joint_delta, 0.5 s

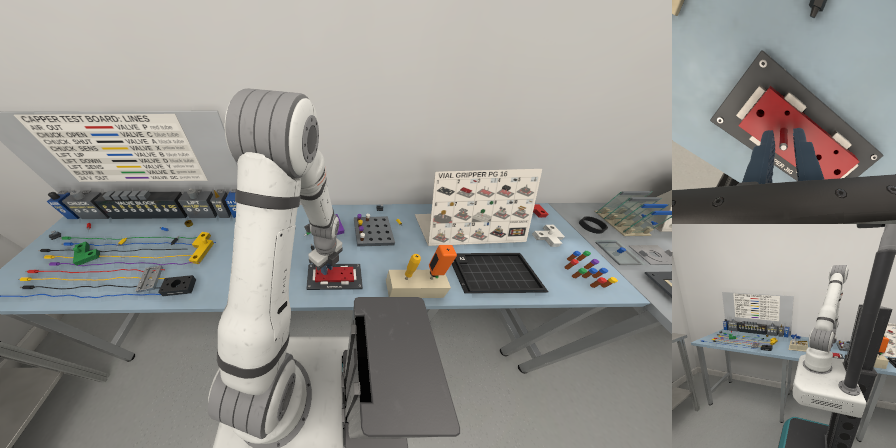R joints 106 28 131 0 21 -62, -44 -372 54, 0 0 -100, -70 -71 0, 18. Torso joints 525. Base. Head -90 46. Camera -77 69 737, 0 -70 -72, -100 0 0

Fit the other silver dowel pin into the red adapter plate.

R386440464500595762504 B500500500 E501500
